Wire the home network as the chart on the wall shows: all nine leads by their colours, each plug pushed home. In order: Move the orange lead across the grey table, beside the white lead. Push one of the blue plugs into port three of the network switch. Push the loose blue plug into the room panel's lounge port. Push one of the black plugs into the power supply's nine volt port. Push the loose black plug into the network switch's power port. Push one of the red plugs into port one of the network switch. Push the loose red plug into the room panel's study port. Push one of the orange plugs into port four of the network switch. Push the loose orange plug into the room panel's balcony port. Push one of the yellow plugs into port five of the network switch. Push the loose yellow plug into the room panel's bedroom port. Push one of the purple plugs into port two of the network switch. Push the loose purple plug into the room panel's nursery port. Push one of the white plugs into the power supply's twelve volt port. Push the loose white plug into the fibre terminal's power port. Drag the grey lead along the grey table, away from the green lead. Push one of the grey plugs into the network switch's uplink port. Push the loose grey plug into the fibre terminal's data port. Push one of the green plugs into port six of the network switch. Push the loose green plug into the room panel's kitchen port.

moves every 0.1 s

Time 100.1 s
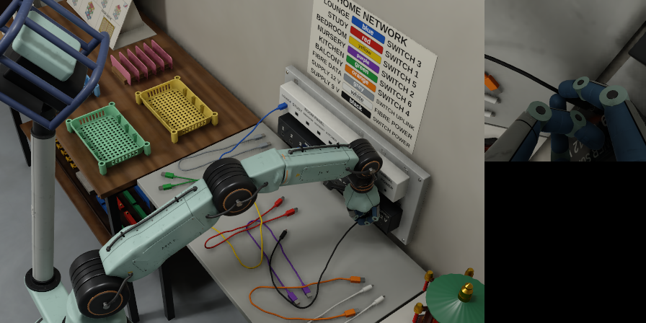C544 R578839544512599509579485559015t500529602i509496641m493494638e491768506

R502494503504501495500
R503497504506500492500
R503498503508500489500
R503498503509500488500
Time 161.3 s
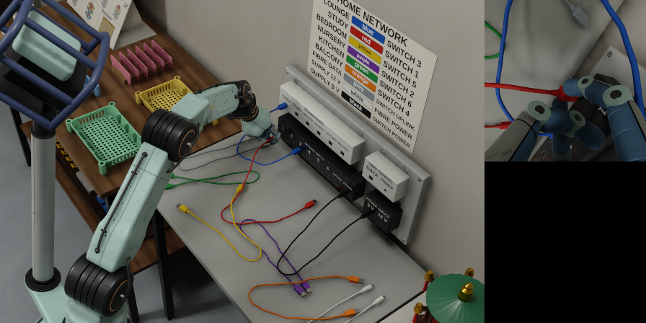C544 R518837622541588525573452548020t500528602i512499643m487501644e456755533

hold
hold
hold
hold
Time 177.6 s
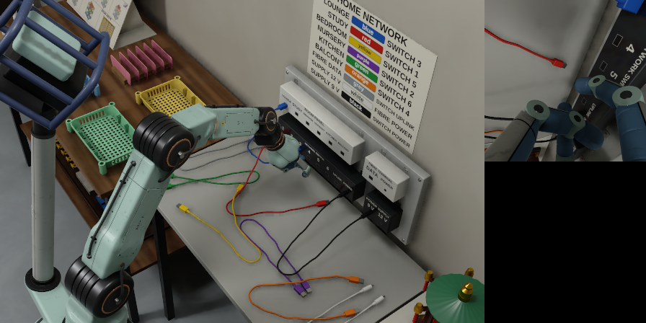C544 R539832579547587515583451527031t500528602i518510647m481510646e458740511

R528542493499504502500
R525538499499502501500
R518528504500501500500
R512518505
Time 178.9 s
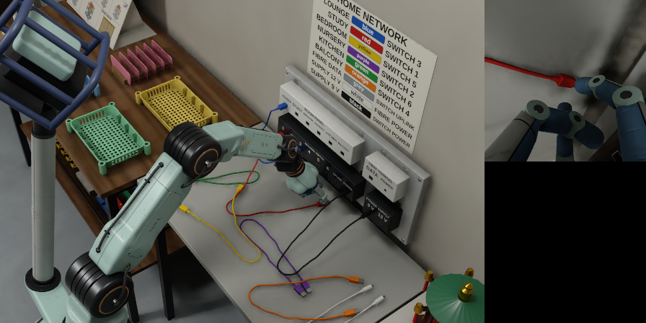C544 R552856578545588512585453523031t500528602i518510647m481510646e471755520

R501519500
R500514500
R500507499
hold
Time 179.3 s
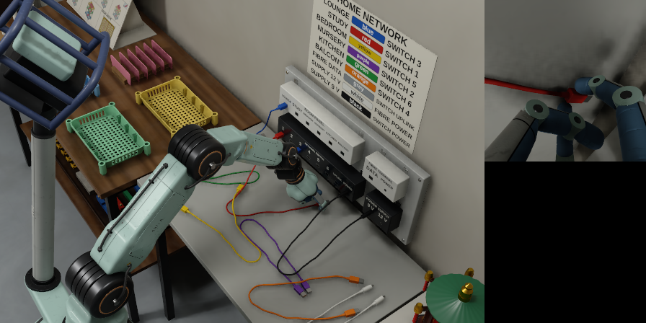C544 R552862578546588512585453523031t500528602i518510647m481510646e473758522

hold
Ri500501500
Rm509496500
Ri495498500m519490491
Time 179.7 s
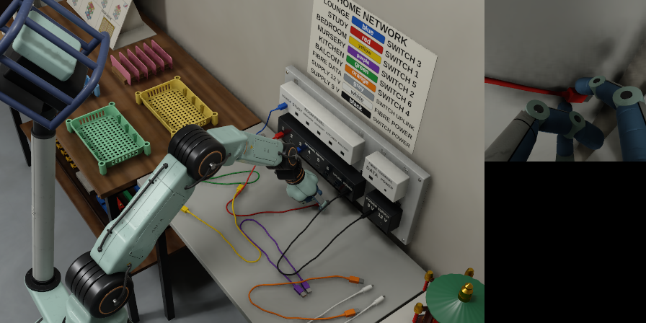C544 R552862578546588512585453523029t500528602i518511647m484509647e473758522

Ri481489491m503499499
Ri480488490m513492494
Ri478487487m520490486
Ri478489485m523491484
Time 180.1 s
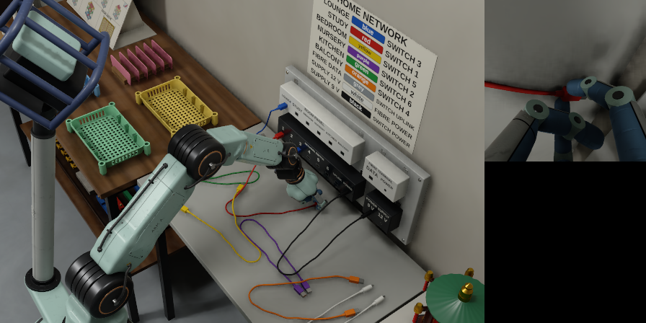C544 R553861578546588512585453523020t500528602i513502645m488502644e472758522

Ri477493485
Ri476495485m520498487
Rm520501490
Ri476495486
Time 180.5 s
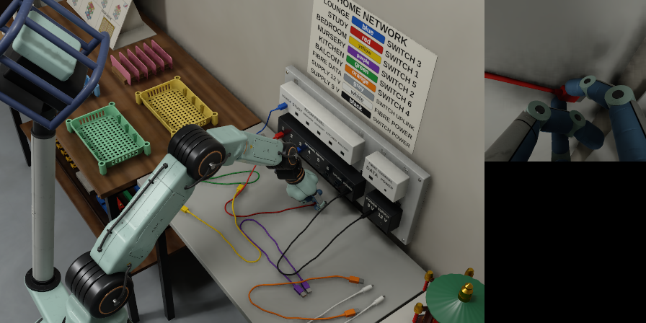C544 R552861578546588512585453523020t500528602i513502644m488498642e472758522

hold
hold
R493493496500499501500
R485484492500497501500
R477473490500496501500
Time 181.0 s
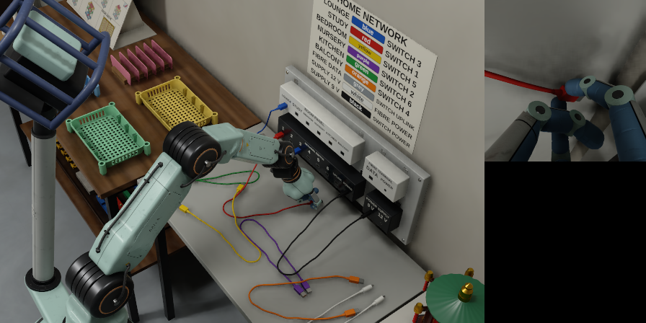C544 R548857576545588513585453525020t500528602i513501644m488498642e470754519

R472468489499495501500
R468463490499494501500
R467462491500494502500
R466460493500493501500
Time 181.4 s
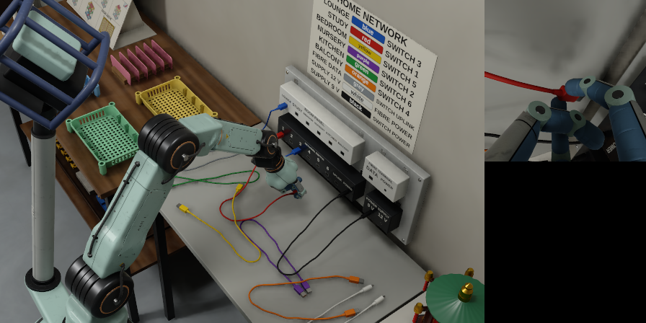C544 R534841572542589517583454533020t500528602i513501644m488498642e459741510

R466459496499493501500
R465459499499493501500
R466459501500493500500
R468459505500492500500
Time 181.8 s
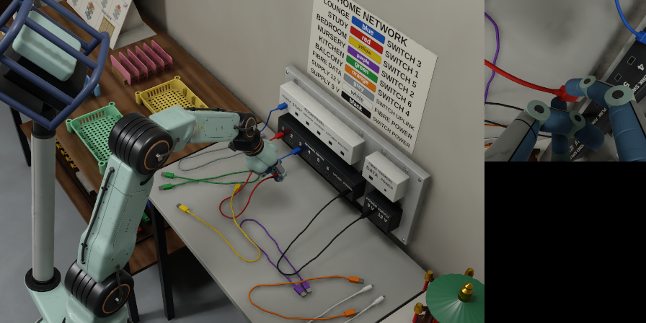C544 R519823572541589521578454542020t500528602i513501644m488498642e446731499

R469458511500492500500
R475459519500491500500
R482462527500491500500
R494470537500492500500
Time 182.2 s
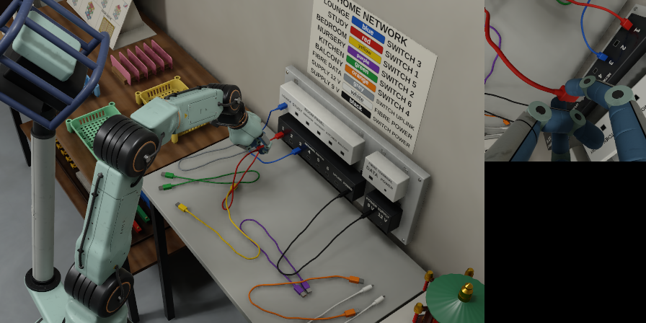C544 R509806581538589527572454552020t500528602i513501644m488498642e440727494

R506481544500493499500
R518493546499494499500
R526501544500496500500
R530508539500497500500
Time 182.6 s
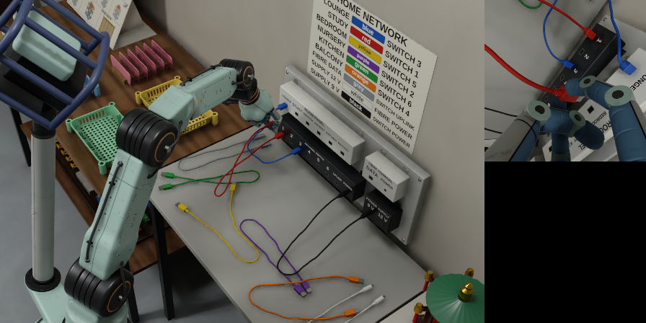C544 R518803601536589528568454557020t500528602i513501644m488498642e448735509

R529511531
R523510522
R517508515501500499500
R509504507
